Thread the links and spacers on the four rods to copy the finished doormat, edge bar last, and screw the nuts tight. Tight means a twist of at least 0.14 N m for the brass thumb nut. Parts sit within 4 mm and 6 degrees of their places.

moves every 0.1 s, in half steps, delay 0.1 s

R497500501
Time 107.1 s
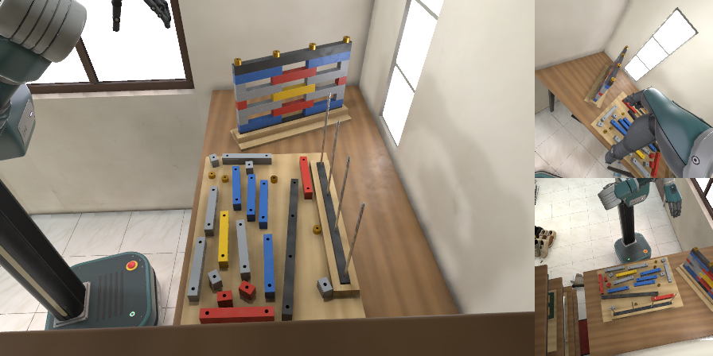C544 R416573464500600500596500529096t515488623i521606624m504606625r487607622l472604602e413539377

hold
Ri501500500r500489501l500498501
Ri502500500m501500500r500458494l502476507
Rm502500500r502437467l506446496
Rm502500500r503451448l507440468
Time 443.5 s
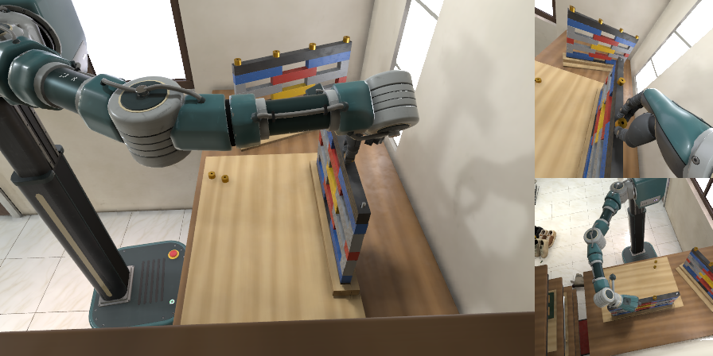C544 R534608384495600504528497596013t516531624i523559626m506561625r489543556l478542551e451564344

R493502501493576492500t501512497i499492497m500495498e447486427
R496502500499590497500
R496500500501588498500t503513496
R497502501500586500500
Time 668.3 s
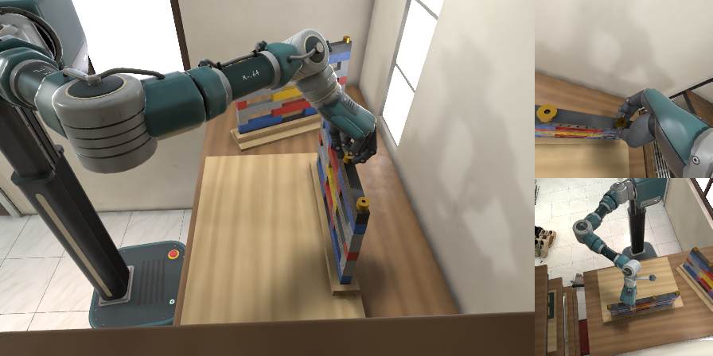C544 R533609384501600501594499466014t511532623i526560625m506563625r489543556l478542551e445556337

Rt501499500i500502500m500502500
Rt501498500i500502500m500502500
Rt501495500i500505500m500505500r500499501l500499501
Rt502495501i499505500m500504500r500500503
Rt503497501i498505500m500502500r500498506l501498505
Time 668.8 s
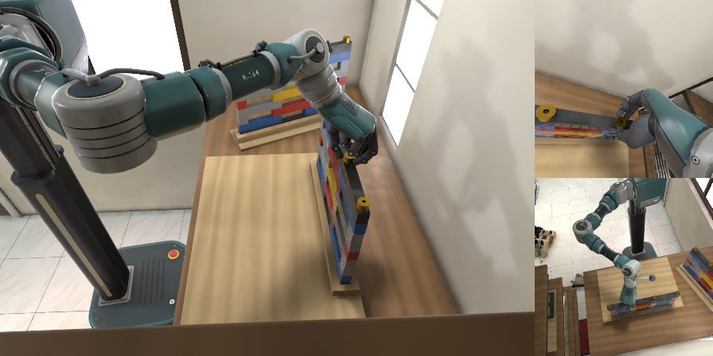C544 R533609383501600500594499466023t512528623i526565625m506567625r490542557l478541552e445556337

Ri498502501r500499503l501499504
R497494501i499500500r501497504l501498504
R497478501r501498503l501499503
R496462498500498500500t501500500r500499503
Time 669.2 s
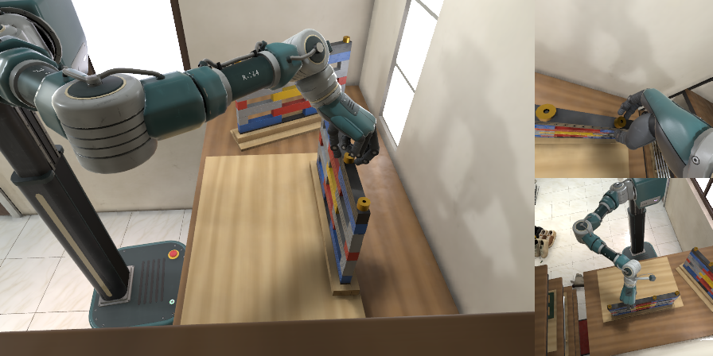C544 R533608383501600500594499466027t514526624i524568625m506568625r490540562l479539556e445556337

R498466487500486500500
R498480474500474500500r500501502l500500501
R499492465500466500500
R499498461500464500500l500501501
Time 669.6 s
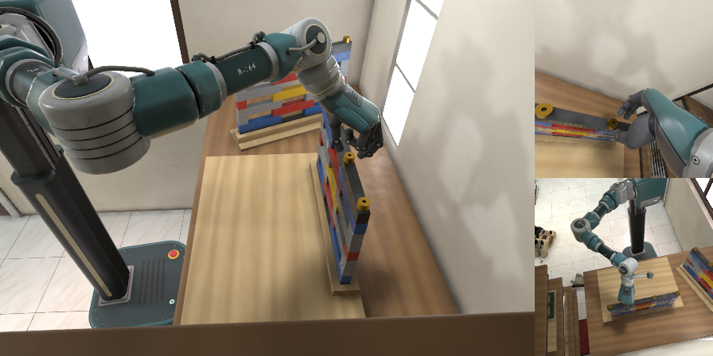C544 R533603380501600501597499477026t515526624i524567625m506568625r490540565l479538559e441556333

R499500461500462500500
R501498462500460500500e477506476
R501498462500460500500e478502481
R499500461500462500500
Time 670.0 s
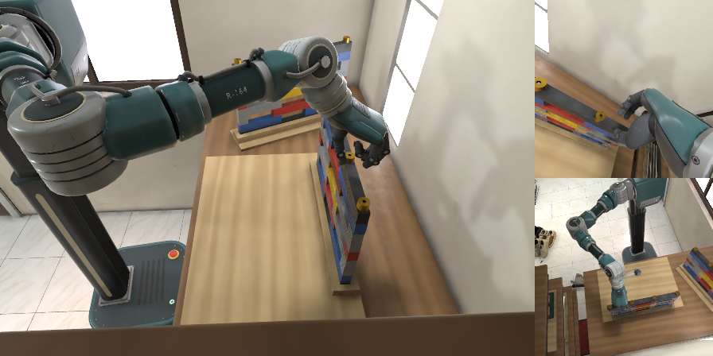C544 R534603371500600501600500505026t515526624i524567625m506568625r490540566l479539559e436556328

R498498458500462500500
R500494459501462498500
R499500461501460498500
R499500461500460500500
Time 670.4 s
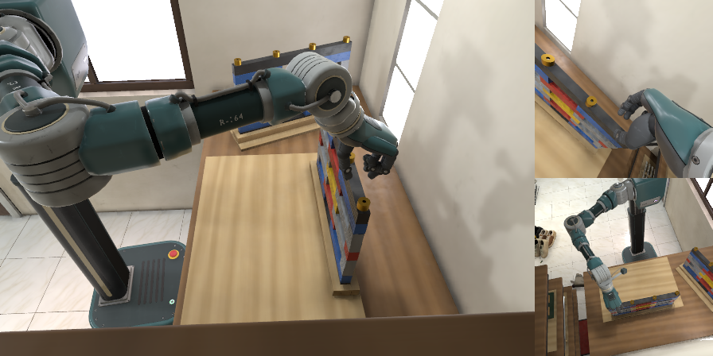C544 R534603362501600501595499532026t515526624i524567625m506568625r490540566l479539559e433559325

R499498461498462499500
R500498466498464499500
R498506474500472500500
R497512485500482500500
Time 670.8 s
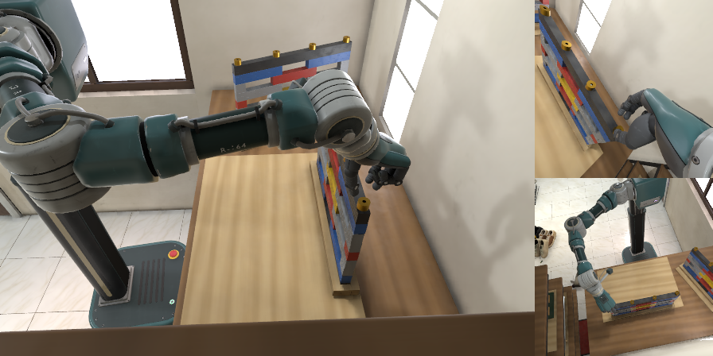C544 R535603354501600501583499555026t515526624i524567625m506568625r490540566l479539559e435561326

R497510494
hold
hold
hold
hold
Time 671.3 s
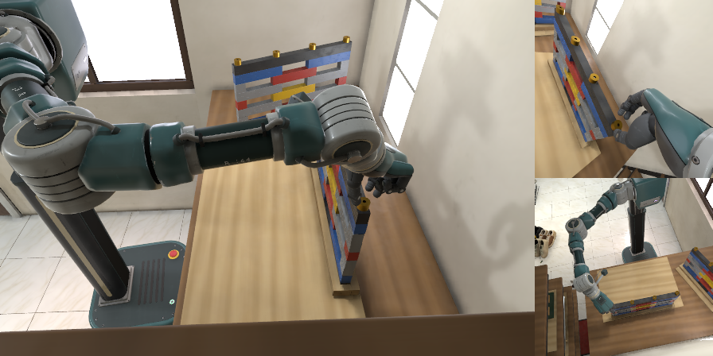C544 R535605353501600501580499559026t515526624i524567625m506568625r490540566l479539559e435562327

R497498501
R498498499
hold
hold
hold
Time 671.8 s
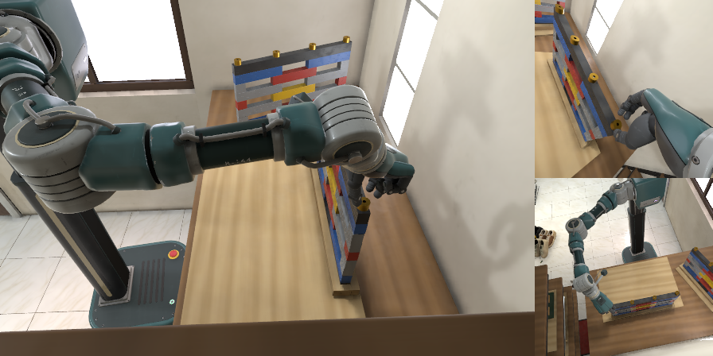C544 R535605352501600501580499559026t515526624i524567625m506568625r490540566l479539559e435562327

R496504500
R496512498
R496516498
R497514501
R496510503
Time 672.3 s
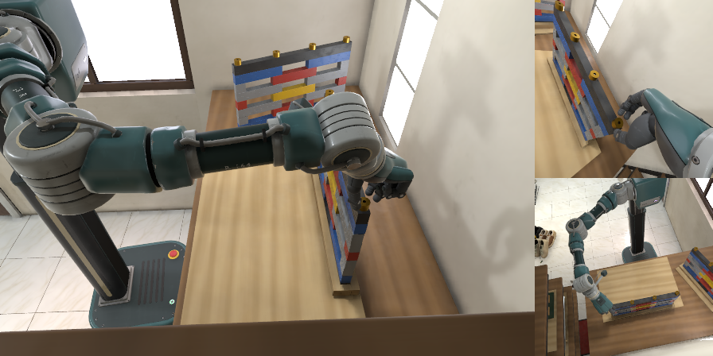C544 R535608352501600501580499559026t515526624i524567625m506568625r490540566l479539559e435563327

R495506504
R496502503
hold
Rt500503500i500499501m500497500
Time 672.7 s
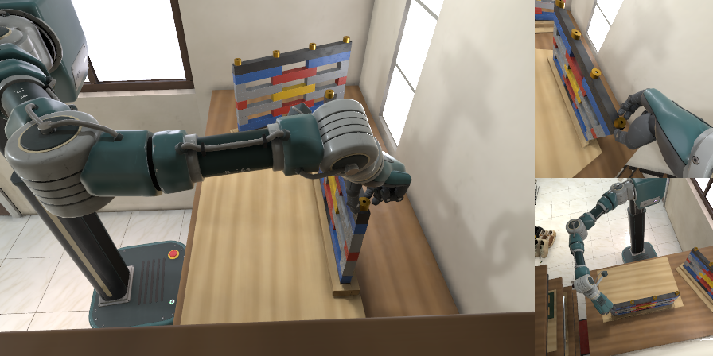C544 R535609352501600501580499559026t515526624i524567625m506568625r490540566l479539559e435563326

Rt500505500i500496501m500495500
Rt500505500i500495500m500495500
Rt500505500i500493500m500494500
Rt500505500i500493500m500495500
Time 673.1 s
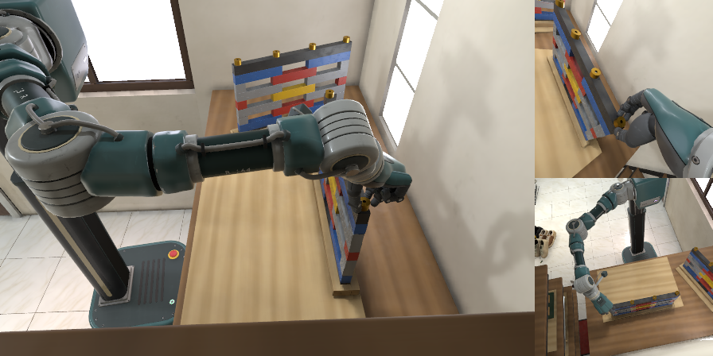C544 R535609352501600501580499559018t515530625i524564626m506563626r490540566l479539559e435563326

Rt500499500i500499500m500494500
Rt501512496i498494497m500495497r500500499l500500499
Rt502524491i497488495m499491495r500500497l500500497
Rt502525491m499491495
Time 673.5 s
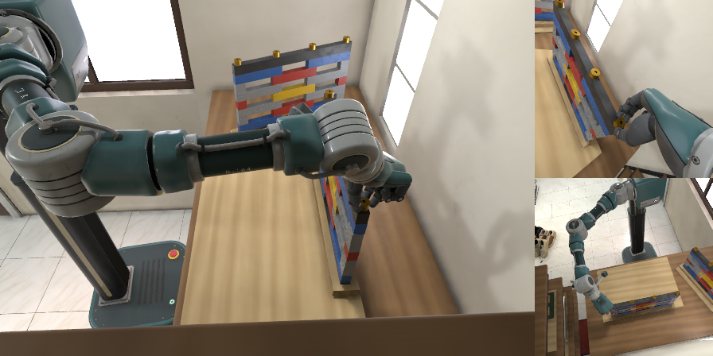C544 R535609352501600501580499559014t515531624i524561626m506560626r490540565l479539559e435563326

Rt502522492r500500497l501501497
R496498503500502500500r500500497
R496498503500510500500l501501498
R496496503500518500500r500500497l500500498
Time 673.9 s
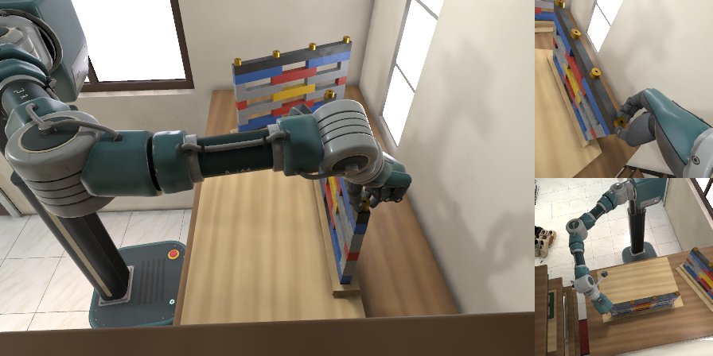C544 R535609352501600501581499558013t515532624i523561625m505560625r491540561l479540555e434563326

R496496503500524500500
R496498503498524499500r499500497l500500498
R496498503498524499500
R497496501500524500500
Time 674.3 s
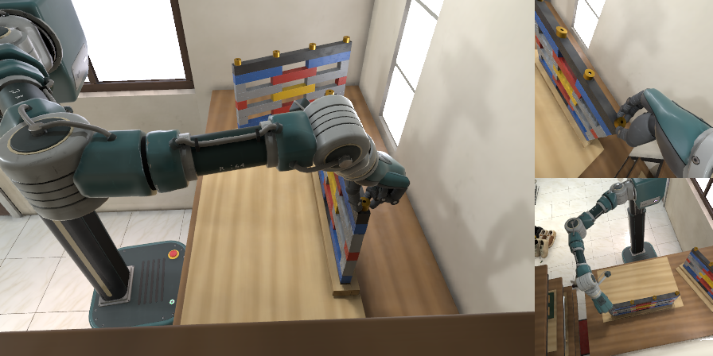C544 R535609352501600500589499545013t513533624i524561625m505560625r490540558l479540553e432562324

R497496501500526500500t506521492m500490495r500501499l500501499
R497498501500524500500t507524491i498487496m500489495
R497496501498514499500t508526490i498486495m500487494r500501499l500501499
R497496501498506499500t509529487i497485494m500485492r500501499
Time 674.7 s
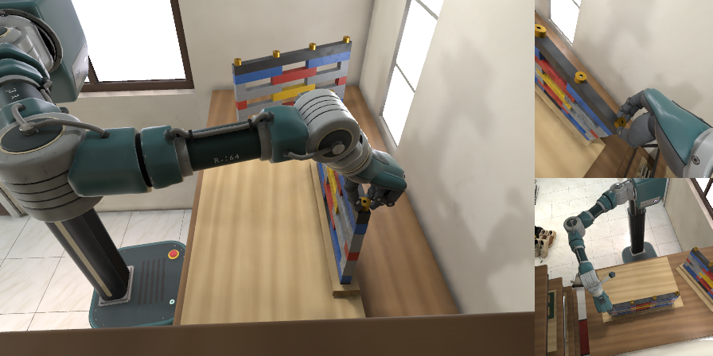C544 R535609352501600501596499529012t511533624i525560626m506560625r490541557l478541552e431562324

Rr500502499
hold
Rt510528488
hold
R496496503
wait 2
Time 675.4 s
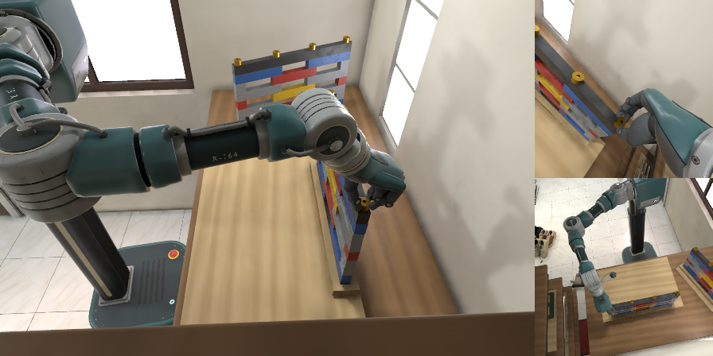C544 R535609352501600500596499529012t512534624i525560625m507560625r490543556l478542551e431562323

R496494503500510500500t511529487i496484493
R496494503502518501500
R496494503502524501500
R496494503500522500500
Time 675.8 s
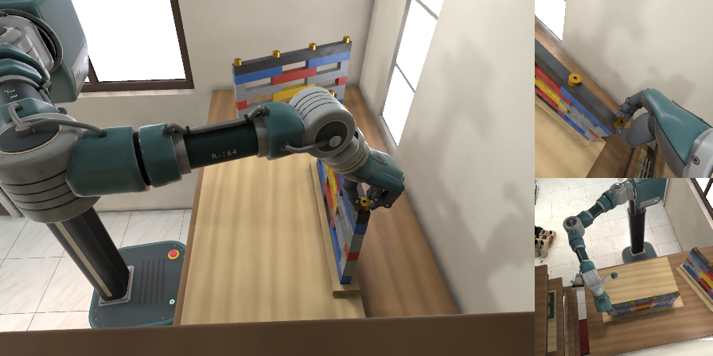C544 R535609352500600501598499519011t511534624i526560625m507560625r490543556l478542551e431561323

R496494503498514499500
Rt514529487m498484492
R496494503500502500500
Re501492503
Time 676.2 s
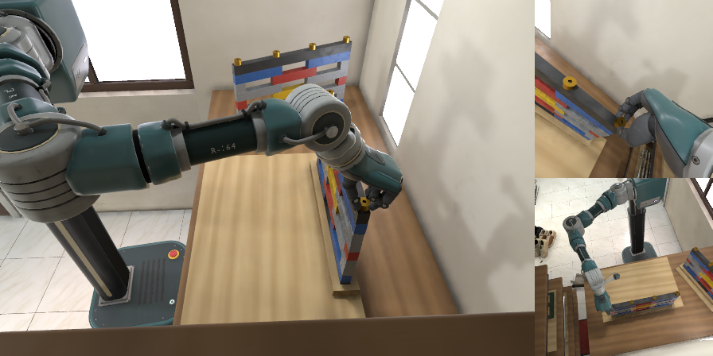C544 R535609352501600500599499513011t511534623i526560625m506560625r490543556l478542551e430561323

Rt516529487i495484494
hold
hold
Rt512523491i497486495m500490495
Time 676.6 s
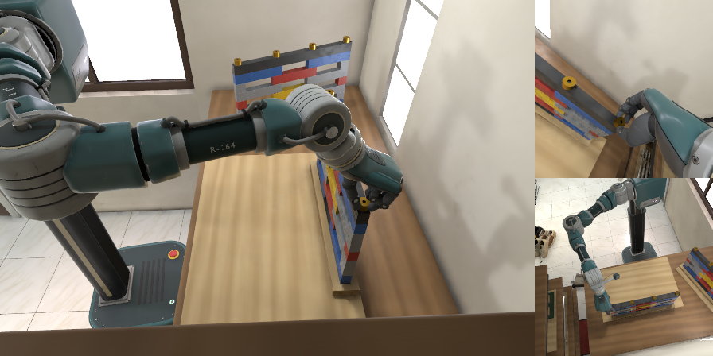C544 R535609351501600501599499513009t514534624i525562626m505554622r490543556l478542551e430560323

Rt502508498i499494498m500502501
Rt497499500i500499500m500506503
Ri500500499m500506502
Rt499498499i500500499m500506501
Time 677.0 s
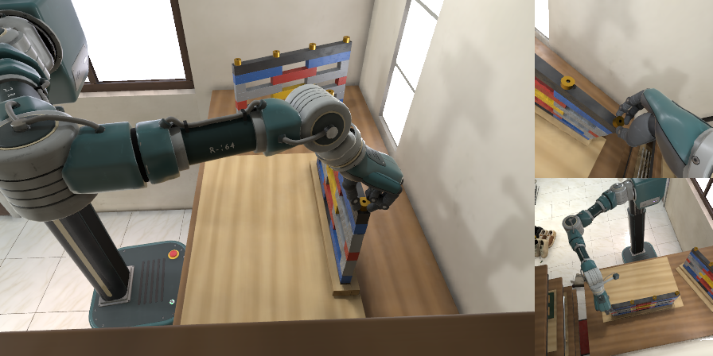C544 R535609351501600501599499513014t512532624i526563626m505558625r490543556l478542551e430560323

Rt500498499i500501499m500505500
Rt501494500i499505500m500506500r500499501l500499501
Rt503494500m501507500r500497503
Rt503496501i499503500m501504500r500498506l501498505
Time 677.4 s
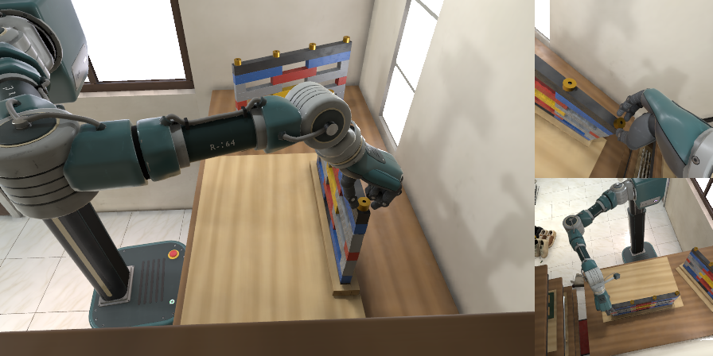C544 R535609352501600501599499513025t512527624i525567625m505566625r490541557l478541552e431560323

Ri499501500l501499504
Rr500500503
Rr500500502l500500502
Rt501501500r500500502
Rr500500502l500500502
Rr500500502l500500502
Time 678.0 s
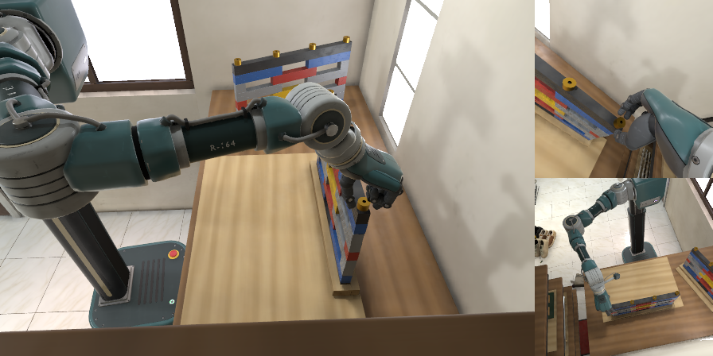C544 R535609352501600501599499513027t515526624i524568625m506568625r490540564l478540558e431560323

Rr500500502
hold
R497500501l501500501
hold
R496500503
hold
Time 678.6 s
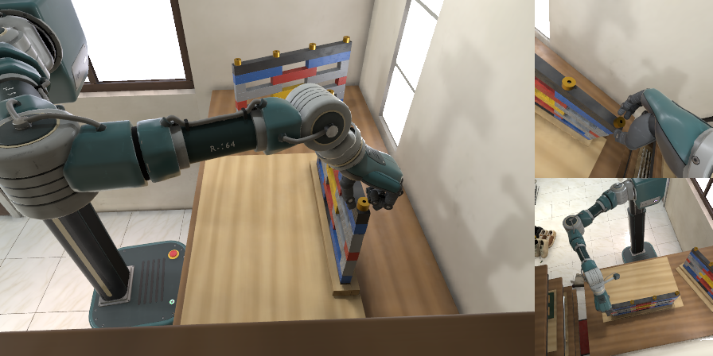C544 R535609352501600501599499513027t515526624i524568625m506568625r490540566l479540559e431560323

hold
hold
R497480501t500497500i500503500m500503500
R492462502
R462458502
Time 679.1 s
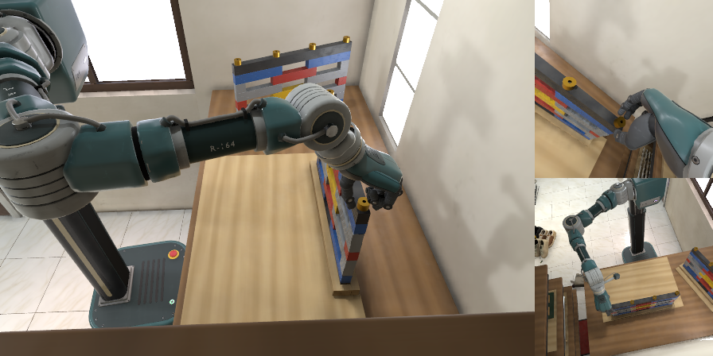C544 R534607352501600501599499513030t515524624i524569625m506569625r490540566l479540559e430559323

R427470501
R402476496
R395476497500502500500
R394476498500506500500
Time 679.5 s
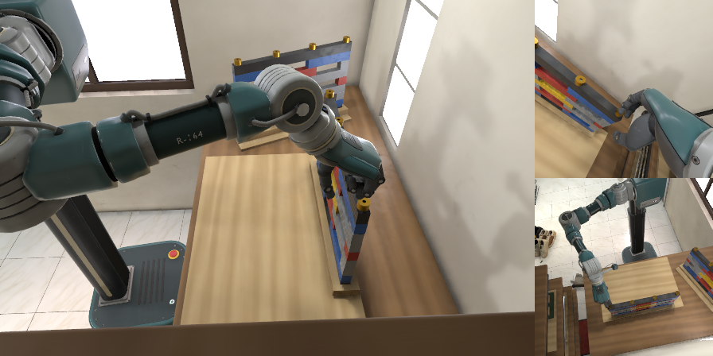C544 R520601351501600500599499512033t515523624i524571625m506571625r490540566l479540559e416560315

R397476500501510503500
R406474501501510503500
R420478499499510502500
R443484500499506502500
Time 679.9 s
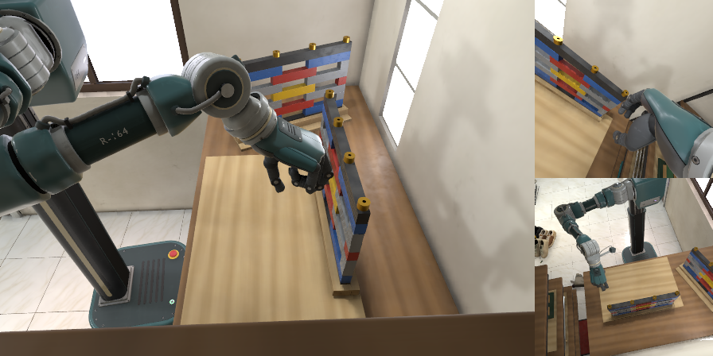C544 R500596351501600500600499506033t515523624i524571625m506571625r490540566l479540559e402562309

R462490502501504503500
R481494501
hold
R496498503
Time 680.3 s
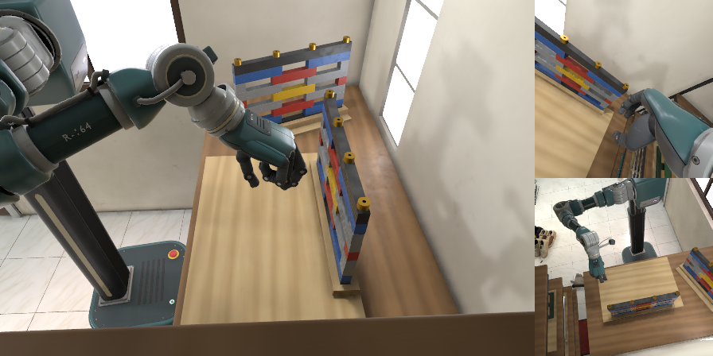C544 R493594350500600500600500503033t515523624i524571625m506571625r490540566l479540559e398563308

hold
hold
hold
hold
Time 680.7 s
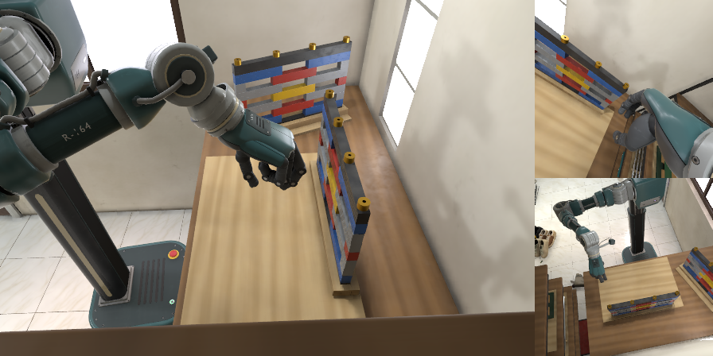C544 R493594351500600500600500503033t515523624i524571625m506571625r490540566l479540559e398563308

hold
hold
hold
hold
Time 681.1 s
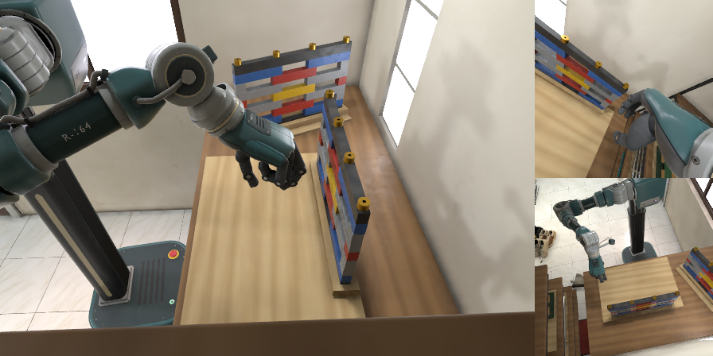C544 R493594351500600500600500503033t515523624i524571625m506571625r490540566l479540559e398563308

done
